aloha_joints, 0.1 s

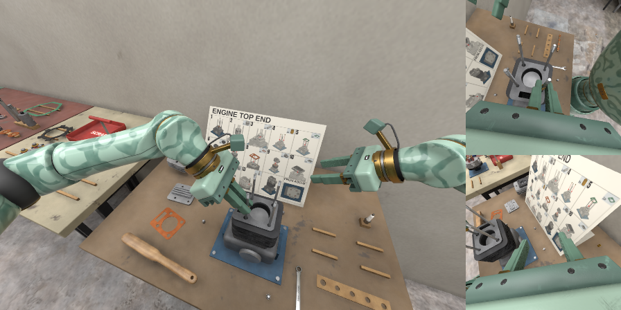R joints 50 74 -40 127 -112 56 -20, 494 -231 237, 50 57 -65, 76 -65 2, 60. L joints 86 31 -76 113 -98 76 -55, 395 -27 231, -23 -63 -74, -94 34 0, 9. Torso joints 265. Base. Head 0 41. Camera 181 0 568, 75 0 -66, 0 -100 0
[1.504, 0.540, -1.332, 1.968, -1.718, 1.324, -0.955, 0.08, 0.880, 1.295, -0.704, 2.211, -1.953, 0.976, -0.345, 0.54, 0.265, 0.000, 0.000, 0.000, 0.001, 0.722]

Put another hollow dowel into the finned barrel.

[1.480, 0.541, -1.350, 1.962, -1.736, 1.303, -0.962, 0.00, 0.880, 1.294, -0.704, 2.210, -1.953, 0.976, -0.346, 0.54, 0.265, 0.000, 0.000, 0.000, 0.001, 0.722]
